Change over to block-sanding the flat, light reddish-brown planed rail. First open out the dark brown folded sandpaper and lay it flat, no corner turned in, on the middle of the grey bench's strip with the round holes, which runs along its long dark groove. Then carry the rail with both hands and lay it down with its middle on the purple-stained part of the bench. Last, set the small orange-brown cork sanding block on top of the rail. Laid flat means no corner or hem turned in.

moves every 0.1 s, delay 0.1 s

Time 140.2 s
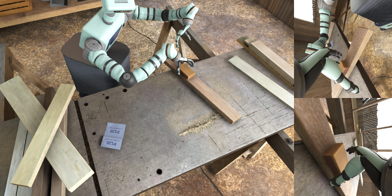C555 R557738469526587458582503557081t513490603i518609591m504609592e470714430 L558722516528588462581499559081t512516601i518406601m503406603e533720595

Ri500497501
Ri500495503
Ri500495503m500499501
Ri500496504m500497503
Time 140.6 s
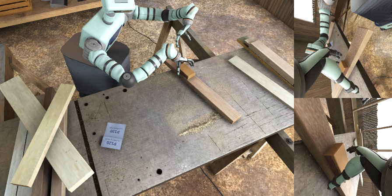C555 R557738469526587458582503557081t513487602i518606593m504610591e470714430 L558722516528588462581500559081t512516601i518406601m503406603e533720595

Ri500496504m500496504
Ri500495503m500495504
Ri500495503m500495503
Ri500495503m500495503
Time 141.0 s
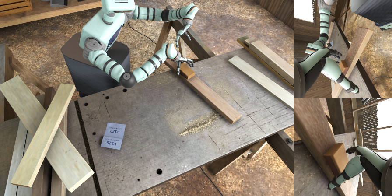C555 R557738469526587458582503557081t513488603i517601597m504606595e470714430 L558722516528588462581500559081t512516601i518406601m503406603e533720595

Ri500496503m500495503
Ri500495503m500496504
Ri500495503m500496504
Ri500495503m500495503
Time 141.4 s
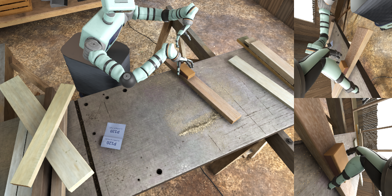C555 R557738469526587458582503557081t513488603i517595601m504600600e470714430 L558722516528588462581500559081t512516601i518406601m503406603e533720595

Rm500495503
Rm500495503
Rm500495503
hold
